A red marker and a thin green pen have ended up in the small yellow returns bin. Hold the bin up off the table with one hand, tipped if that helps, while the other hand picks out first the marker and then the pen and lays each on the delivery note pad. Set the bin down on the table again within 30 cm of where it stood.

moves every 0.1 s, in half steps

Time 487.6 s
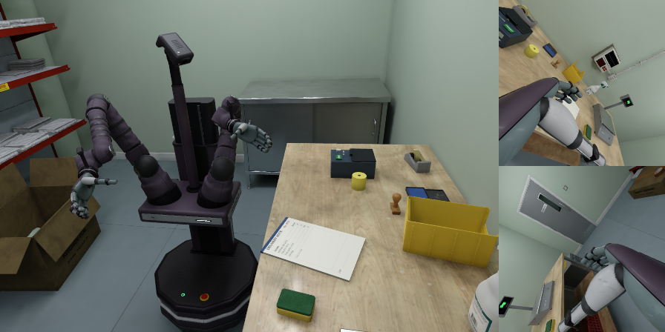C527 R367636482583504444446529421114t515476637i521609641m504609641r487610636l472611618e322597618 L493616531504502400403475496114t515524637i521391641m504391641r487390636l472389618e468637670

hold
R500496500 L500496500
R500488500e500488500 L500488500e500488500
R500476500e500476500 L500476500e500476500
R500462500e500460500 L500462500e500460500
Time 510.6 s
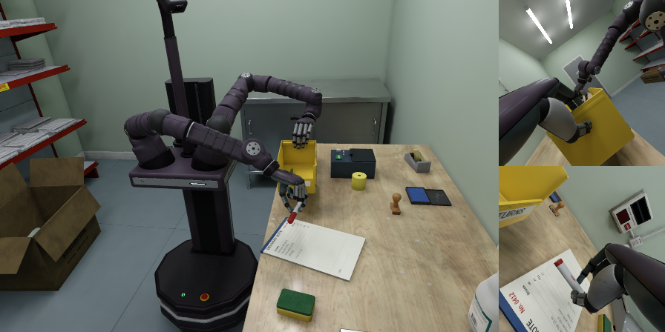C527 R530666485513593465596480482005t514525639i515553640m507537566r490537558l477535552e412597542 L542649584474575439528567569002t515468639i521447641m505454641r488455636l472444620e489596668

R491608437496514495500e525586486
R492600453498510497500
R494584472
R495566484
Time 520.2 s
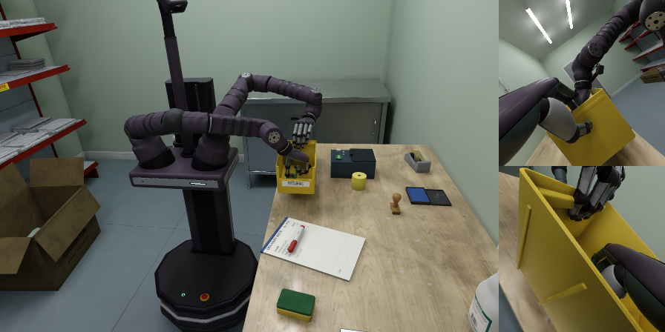C527 R540674560502600501597498524008t516522622i517556623m507535579r491532570l478532563e422600550 L542649584474575439528566569002t516468639i521447640m505455641r488455636l473444620e489596668

Rt501504500i501495500
Rt500504500i500495500
Rt500504500i500495500
Rt500500499i500499499
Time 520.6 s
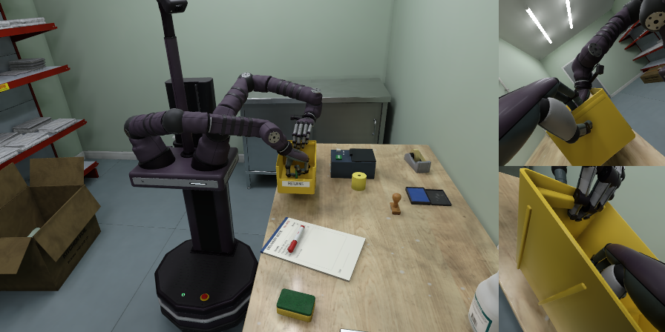C527 R540674560502600501597498524001t516527622i517551623m507535579r491532570l478532563e422600550 L542649584474575439528566569002t516468639i521447640m505455641r488455636l473444620e489596668

Rt500502499i501498498m500500498r500500498l500500498
Rt500503498i501497497m500500496r500500496l500500497
Rt500505499i501495498m500500496
Rt501505499i501494498m500500496r500500496l500501497
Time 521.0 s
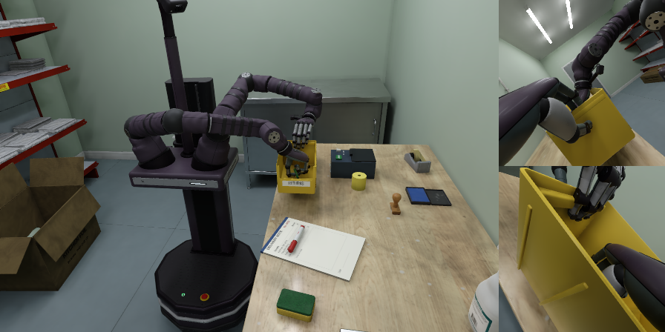C527 R540674560502600501597498524000t516529621i518550622m507535576r491532566l478532560e422600550 L542649584474575439528566569002t516468639i521447640m505455641r488455636l473444620e489596668

Rm500500496r500501496l500501497
R497496500t501505498i501493497m500500496l500501497
R497488500t500505498m500500496r500501497l500501497
R497476500m500500496r500501497l500501497
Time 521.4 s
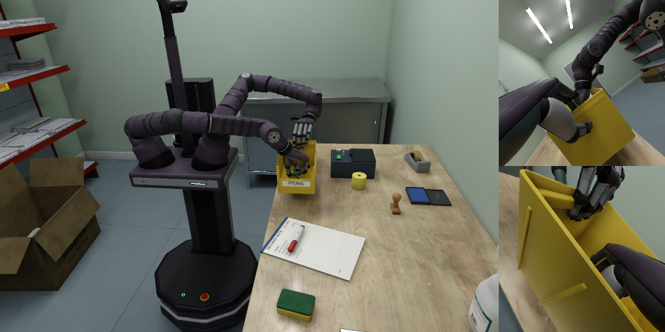C527 R540674560502600501597498524000t517530621i518549623m507535571r491533562l478533556e422600550 L542649584474575439528566569002t516468639i521447640m505455641r488455636l473444620e489596668

R496460498
R495444496m500501497r500501497l500501497
R490424493
R487406492m500502498r499502498l500501498e483468500
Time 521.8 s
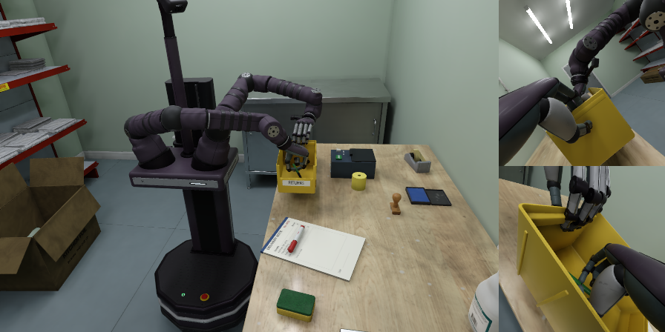C527 R539666560502600501597498524000t516530622i518549623m507536567r491535558l477535553e421597551 L542649584474575439528567569002t516468639i521447640m505455641r488455636l473444620e489596668

R484392489e484466502
R484388489e486466505
R484394489e489466508
R486404491e492472509
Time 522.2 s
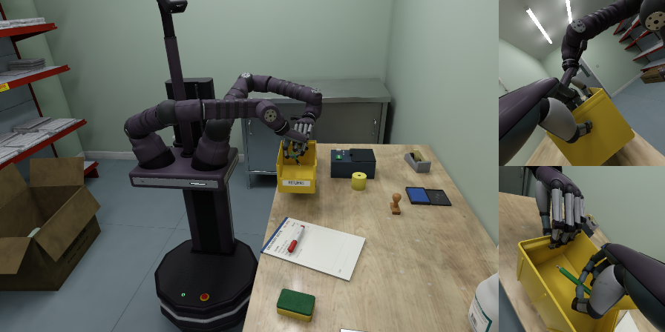C527 R537650558502600501597498524000t516530622i518549623m507537566r490536558l478535552e418591551 L542649584474575439528567569002t516468639i521447640m505455641r488455636l473444620e489596668

R488424494
R491442494
R493466498
hold
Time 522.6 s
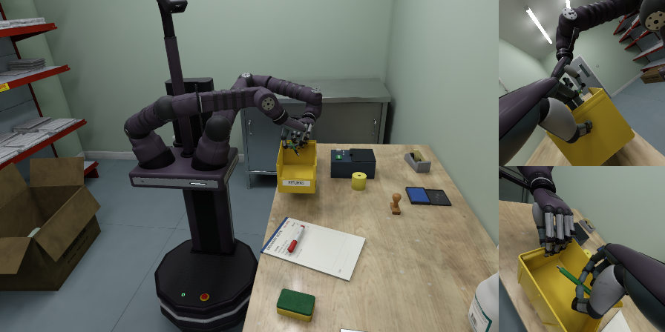C527 R536640557502600501597498524000t516530622i518549623m507537566r490536558l478535552e417588552 L542649584474575439528567569002t516468639i521447640m505455641r488455636l473444620e489596668

hold
hold
hold
R494484485500504500500
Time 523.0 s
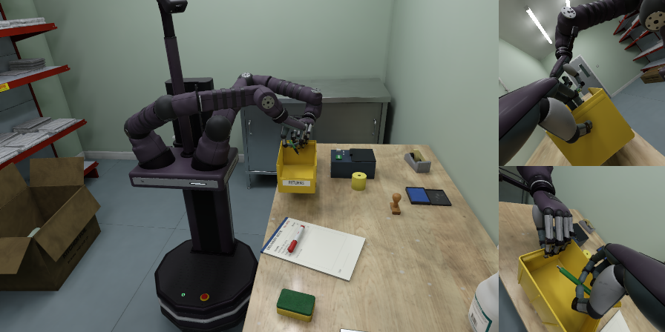C527 R536639557502600501597498524000t516530622i518549623m507537566r490536558l478535552e417587552 L542649584474575439528567569002t516468639i521447640m505455641r488455636l473444620e489596668

R489472466499510498500 L499496496
R481472432499518498500 L504496482497494500500
R473484400500526497500 L509496466497488500500
R466492378500532497500 L519498441497478500500
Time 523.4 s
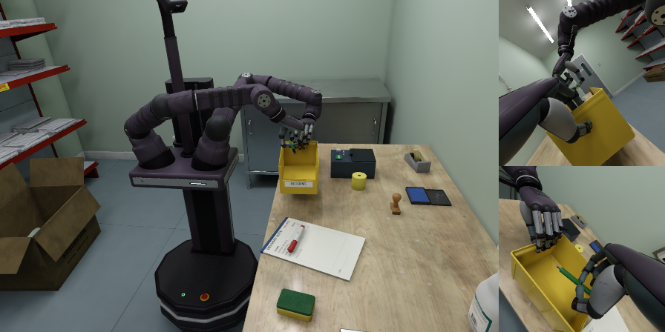C527 R533635547503600501599497515000t516530622i518549623m507537566r490536558l478535552e415585551 L544649581476575438526567570002t516468639i521447640m505455641r488455636l473444620e489596668

R462498366500536497500e467500472 L524498422497472500500
R461506362498538497500e468506471 L531496404497464500500
R461516362498538497500e474510472 L535496394497460500500t497484495i499505498r501504498
R464532365498536497500 L538496384497458500500
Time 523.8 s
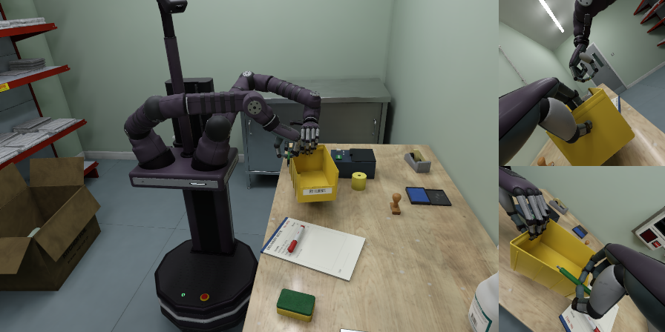C527 R528637525504600499600496494000t516530622i518549623m507537566r490536558l478535552e409586546 L550649566488575434513567573002t516468639i521447640m505455641r488455636l473444620e491594667

R466548371499534496500 L539496381496456498500
R469568381500530497500t502505498 L539496378496456498500
R470584393499528498500 L541496377496456498500
R472600406499526498500 L541496377498456497500
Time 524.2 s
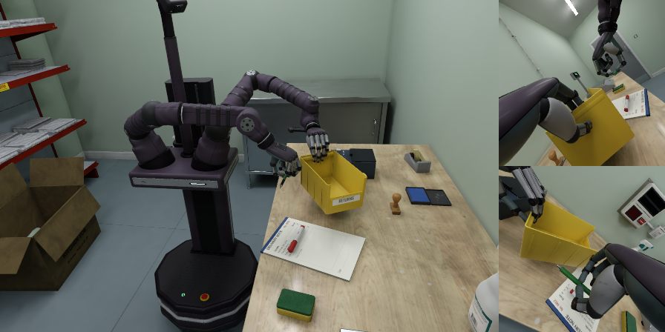C527 R524646508505600499598495480000t517530622i518549623m507537566r490536558l478535552e407589542 L556649549501574433498567574002t516468639i521447640m505455641r488455636l473444620e497592663

R475612416499522498500 L541496374498456497500
R477618425499520498500e502554476 L541494374496456498500
R480624433499518498500e507560480 L544494375496456498500
R481624434498518497500e510562483 L547496375496458498500
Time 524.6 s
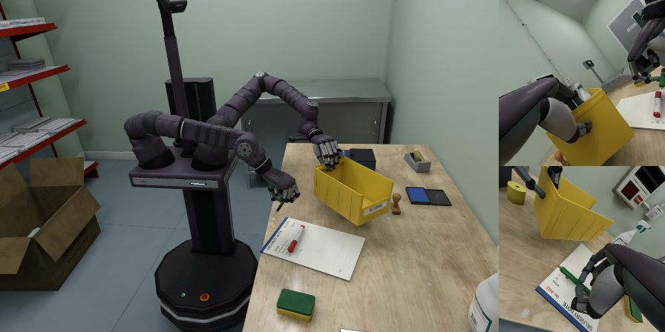C527 R520666494505600498594494467000t517530622i518549623m507537566r490536558l478535552e406597539 L565649527518574436478567571002t516468639i521447640m505455641r488455636l473444620e508594657

R482624439499518498500e516566488 L553498378498458497500
R484614452499514498500 L560500380498460497500
R489602468499510498500 L565502384498462497500
R492582483 L573504388498464497500e596556398
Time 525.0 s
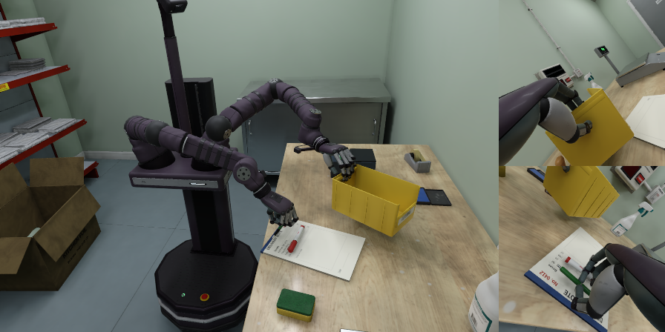C527 R518684486506600497591493460000t517530622i518549623m507537566r490536558l478535552e408606537 L576650508531574441464567565002t516468639i521447640m505455641r488456636l473444620e523600644

R495564494 L579506391498464497500e590560390
R496540498 L583508398498466497500e579554386
R497520500 L587508405498470497500e569556386
L583508418498474497500e555548397
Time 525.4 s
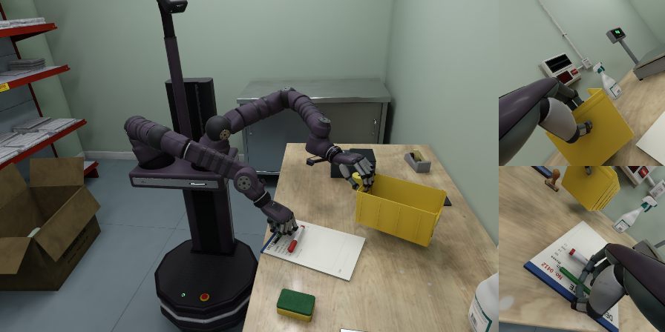C527 R518691486506600497591493459000t517530621i518549623m507537566r490536558l478535552e410610537 L589652492541574447453567558002t516468639i521447640m505455641r488456636l473444620e536606627

L576508431498478497500e543544408
L562506449498484497500e531534427
L545504464499488496500e521528447
L527498480e514520465
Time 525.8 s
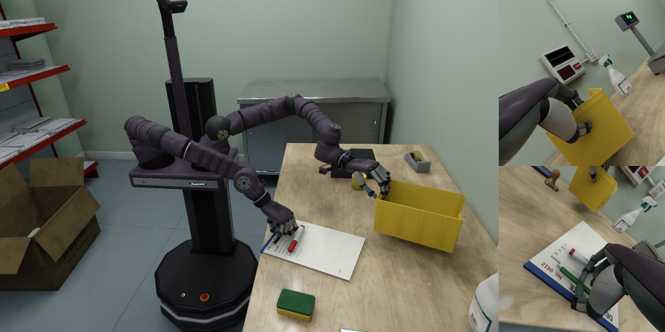C527 R518691485506600497591493459000t517530621i518549623m507537566r490536558l478535552e410610537 L599654484545575451448567554002t516468639i521447640m505455641r488456636l473444620e541611614

Le506516485
hold
hold
hold
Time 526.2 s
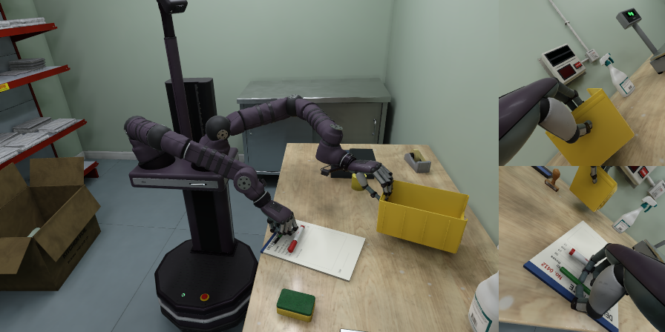C527 R518691485506600497591493459000t517530621i518549623m507537566r490536558l478535552e410610537 L600654483546574451448567553002t516468639i521447640m505455641r488456636l473444620e542612613

L498494501499500496500
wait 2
Rt500503499i500495498
Rt500501499i500498499
Rt500499500i500501500
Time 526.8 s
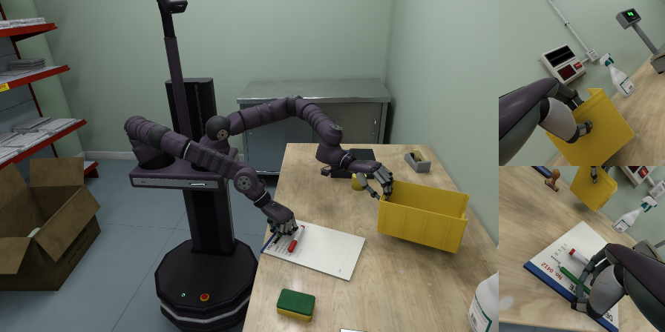C527 R518691485506600497591493460000t517530621i517549623m507537566r490536558l478535552e410610537 L600654483547574452448567553002t516468639i521447640m505455641r488456636l473444620e542612612

Rt500496500i500503500 L500496503
Rt500494501i500505500
Rt499491502i499510499m500498506r500498505l500498505
Rt499491502i499508500m500497509r501498506 L497496502
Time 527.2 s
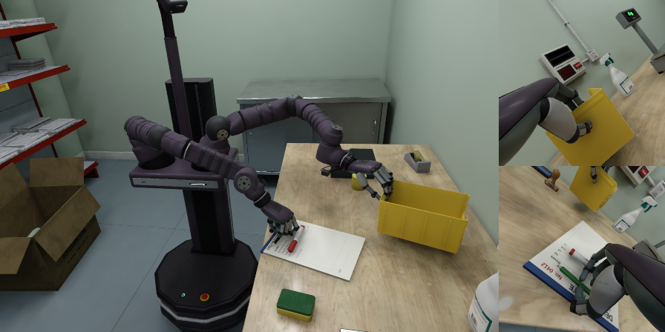C527 R518691485506600497591493460006t517526621i517556623m507537567r490536559l478534553e410610537 L601654483547574452448567553002t516468639i521447640m505455641r488456636l473444620e542612612

Rt498492501m500498509r501498506l500499507
Rm500500507r500499507l500499506
Rm500501505r500498506 L497496502
Rl500499503 L498500504
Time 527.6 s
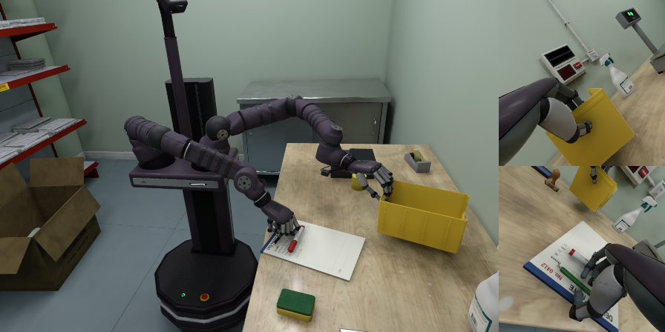C527 R518691485506600497591493459013t515520621i516561623m507535578r491533568l478532561e410610537 L600655483547574452448567553002t516468639i521447640m505455641r488456636l473444620e542612612

R497498502r500499502 L498512504
R497494502t500499501i500499500r500500501 L497526502
R497478502 L497540502499500496500
R495456504499500498500 L497548502
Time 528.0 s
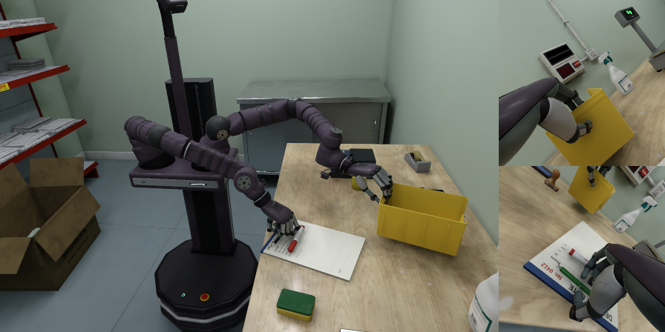C527 R518691485506600497591493459013t515519622i516560623m507535579r491532570l478532563e410610537 L600657483547574452449567553002t516468639i521447640m505455641r488456636l473444620e542615613

R488430511496500495500t501503500 L497548502
R479418518493500490500t501505500 L497542502498500497500e504528495
R471424524490500487500 L497528502e504516492
R466438525488500487500e460406513 L497516502e503510498
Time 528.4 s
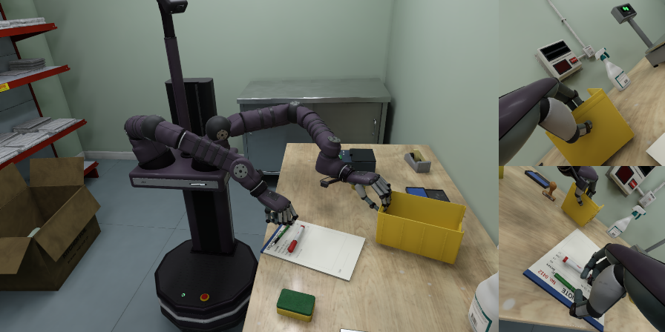C527 R516679487510599493591488460009t516523622i516560623m507535579r491532570l478532563e405598537 L600666483547574452449568553002t516468639i521447640m505455641r488456636l473444620e543620612

R465452526490500487500e456426508 L498510504e502512499
R463464530492500489500e443454490 L498506504e502514499
R462468533493500488500 L497504502e502512499
R454460542490498483500 Le502512499
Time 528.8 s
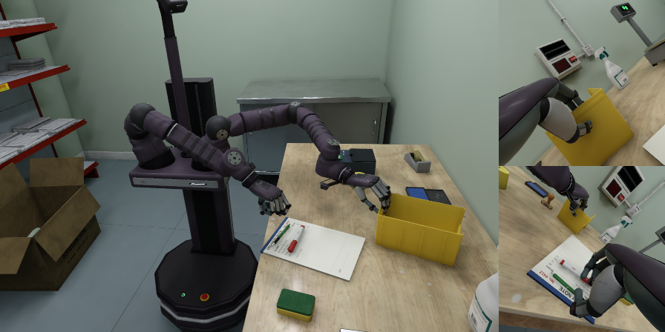C527 R511672490516598487590480460009t516524622i516560623m507535579r491532570l478532563e396589537 L600668483547574451449568553002t516468639i521447640m505455641r488456636l473444620e543620612

R443444547485498476500 L498500501
R437430552478498471500
R433418555476500468500
R437420552477500470500
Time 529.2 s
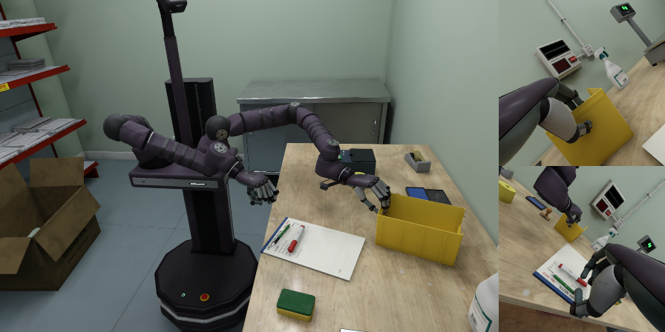C527 R503664497529593478586465464009t516524622i516560623m507535579r491532570l478532563e374595527 L600668483547574451449568553002t516468639i521447640m505454641r488456636l473444620e543620612

R447432542481500474500
R461450532487500482500
hold
R490486510496498495500
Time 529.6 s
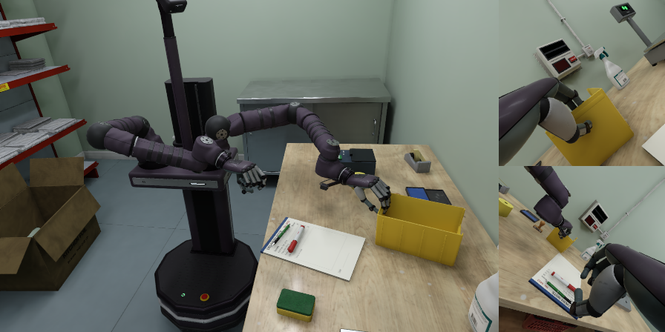C527 R496654503539587470581452467009t516524622i516560623m507535579r491532570l478532563e361600525 L600668483547574451449568553002t516468639i521447640m505454641r488456636l473444620e543621612

hold
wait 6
R498498504
hold
hold
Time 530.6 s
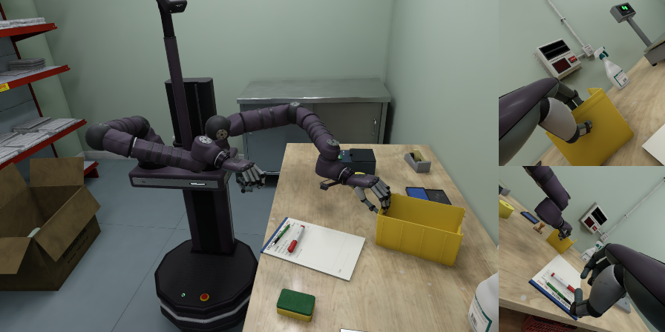C527 R496654503540587470581451468009t516524622i516560623m507535579r491532570l478532563e360601524 L600668483547574451449568553002t516468639i521447640m505454641r488455636l473444620e543620612

R500498503
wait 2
Rt499490500i499512500 L498498501500500500500t498491498i500503499m500505497r500502499
Rt499482508i499523515 L498496501t500499500i500501500m500501500r500501500
Rt499478516i499523517 Lt500502500i500498500m500498500r500498500l500498500
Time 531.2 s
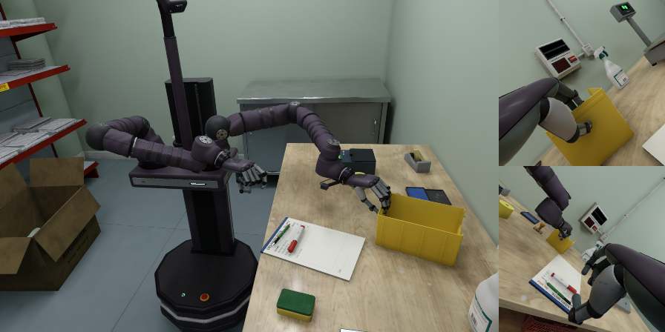C527 R496654503540587470581451468031t515511627i515578633m507535579r491532570l478532563e361601524 L600668483547574452449567554003t516468639i521446641m505454642r488455637l473444620e543620611

Rt502482515m500500501 L497494502t500504500i500496500m500496500r500496500l500496500
Rt501491508i500505504 Lt499510500i500491500m500484501r499484502l500490500
Rt500497502 L498492504t499523500i500478500m500479499r499473501l500484501
Rt500499501 L500492503t499530500i500470500m500469499r500471499l500476501
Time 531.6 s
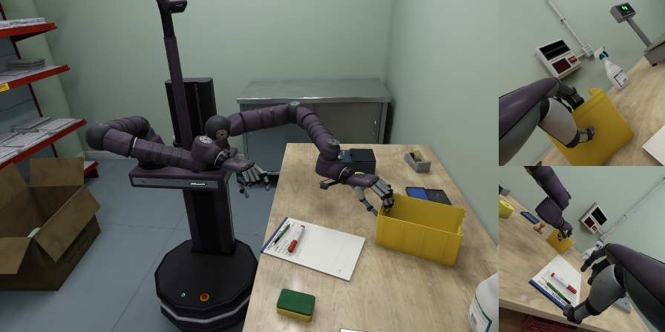C527 R496654503540587470581451468048t516498640i515587641m507535580r491532570l478532563e361601524 L600667483547574452449568553038t515485640i521429641m505435641r487433638l472430621e543620612

Rt501499500 L500488503t500524500i500477500m500479499r501474498l501483501
Rt499499500 L497472502i500490500m500483500l500485499e498490504
L492450506l500492499e496472505
L476428515e489446518
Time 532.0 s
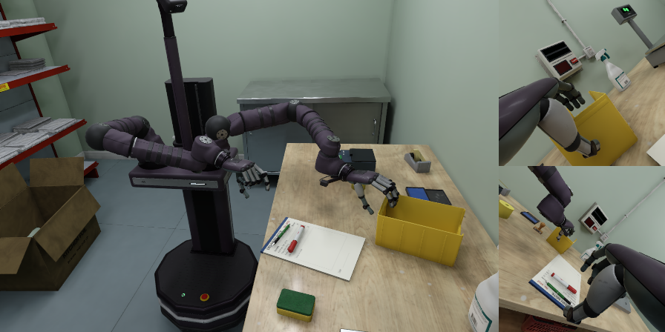C527 R496654503540587470581451468049t515497640i515587641m507535580r491532570l478532563e360601524 L600663483547574452449568553075t515503640i521413641m505413641r488413636l473411621e543618612

L459412526e482426529
L436406541e472418546
L417406549e465420556
L407410557
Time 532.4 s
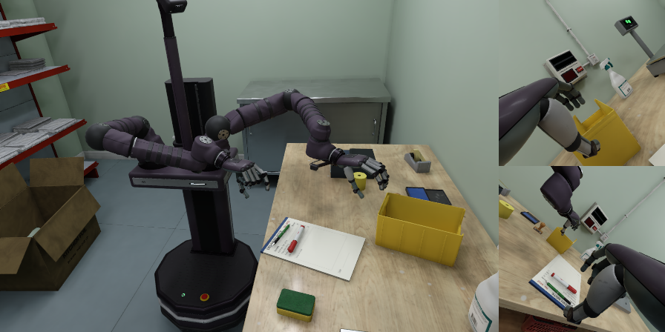C527 R496654503540587470581451468049t515497640i515587641m507535580r491532570l478532563e360601524 L590649489547573451449568553075t515503640i521413641m505413641r488413636l473410620e539606618

L405416556
L419432548
L436448538e466456538
L461468524e480476523
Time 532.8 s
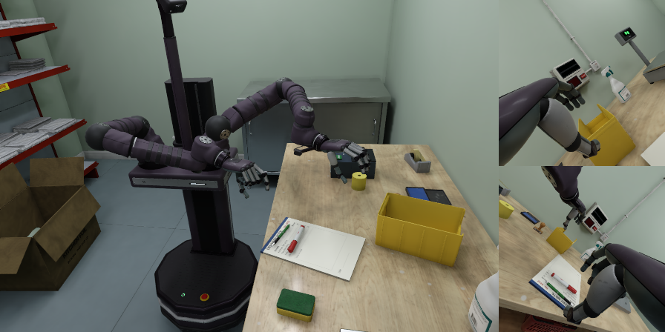C527 R496654503540587470581451468049t515497640i515587641m507535580r491532570l478532563e361601524 L578638496547573451449568553075t515503640i521413641m505413641r488413636l473410620e533596627

Le490490513
hold
hold
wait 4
L499496506
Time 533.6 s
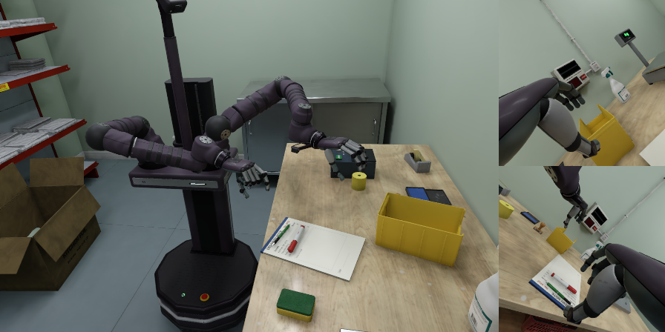C527 R496654503540587470581451468049t515497640i515587641m507535580r491532570l478532563e361601524 L577637497547574452449568553075t515503640i521413641m505413641r488413636l473410620e531594628

hold
hold
hold
hold
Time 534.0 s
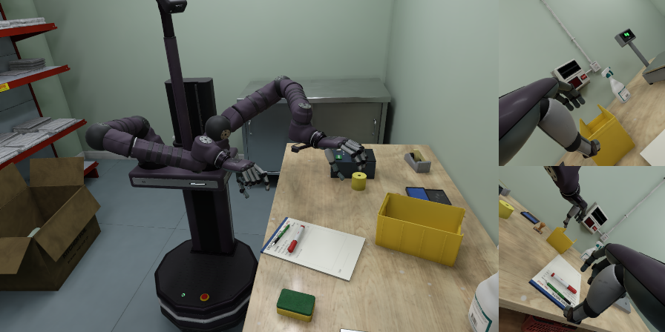C527 R496654503540587470581451468049t515497640i515587641m507535580r491532570l478532563e361601524 L577637498547574452449568553075t515503640i521413641m505413641r488413636l473410620e531594629

hold
hold
hold
hold
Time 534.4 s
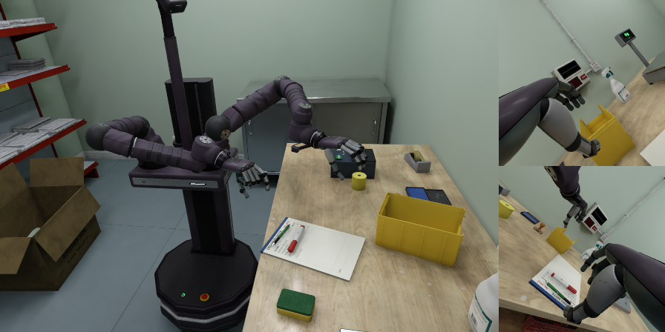C527 R496654503540587470581451468049t515497640i515587641m507535580r491532570l478532563e361601524 L577637498547574452449568553075t515503640i521413641m505413641r488413636l473410620e531594629

hold
hold
hold
hold
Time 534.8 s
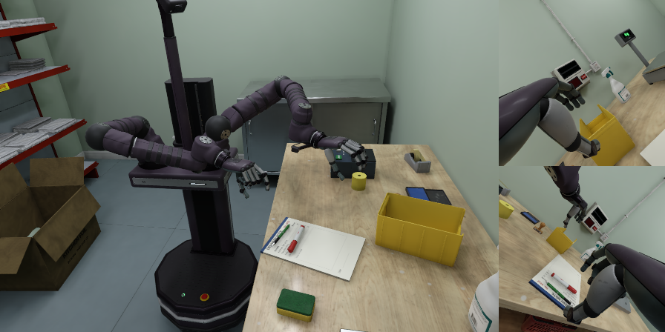C527 R496654503540587470581451468049t515497640i515587641m507535580r491532570l478532563e361601524 L577637498547574452449568553075t515503640i521413641m505413641r488413636l473410620e531594629

done
